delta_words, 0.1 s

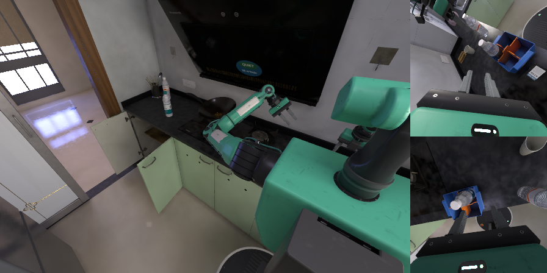R 615 577 562, -2 99 16, 71 12 -69, 58. L 456 535 785, 63 60 -49, -66 75 5, 30. Base. Camera 1687, -2 63 78, 100 3 0

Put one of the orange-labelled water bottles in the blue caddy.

R right 29 near 37 tipnear 1 cw 22 tipleft 4 L left 2 B500500500
